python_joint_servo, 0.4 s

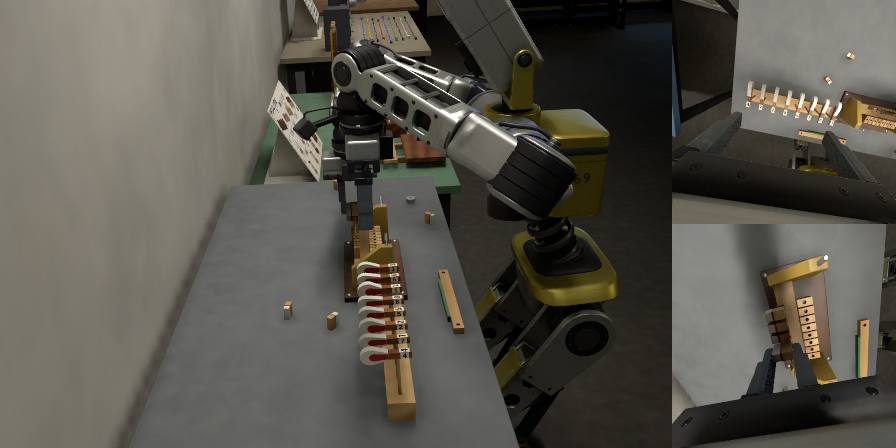R joints 111 27 -101 115 -74 81 -6, 355 -57 939, 0 0 -100, -100 0 0, 24. L joints 149 64 -116 111 -57 108 -134, 331 300 1103, 0 0 -100, 0 -100 0, 110. Torso joints 339. Base. Camera 341 1230 1522, 3 -90 -43, -100 -1 -6
right.servo_j([1.934, 0.474, -1.768, 2.000, -1.286, 1.412, -0.100])
right.gripper.move(0.024)
left.servo_j([2.600, 1.126, -2.016, 1.939, -1.001, 1.889, -2.332])
left.gripper.move(0.110)
torso.move(0.339)
base.move(0.000, 0.000, 0.000)

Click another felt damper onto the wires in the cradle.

right.servo_j([1.918, 0.472, -1.781, 2.005, -1.307, 1.398, -0.093])
right.gripper.move(0.012)
